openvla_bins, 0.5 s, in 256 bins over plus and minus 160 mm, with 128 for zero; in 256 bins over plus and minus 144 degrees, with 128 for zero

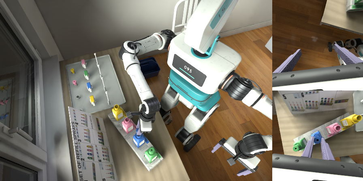R 16 209 976, -18 56 81, -5 -83 56, 26. L 426 333 867, 2 56 83, -66 -61 43, 128. Base. Camera 1168, -2 -56 -83

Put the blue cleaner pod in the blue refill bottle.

129 133 134 128 128 128 2 128 128 128 128 128 128 255 128 128 128
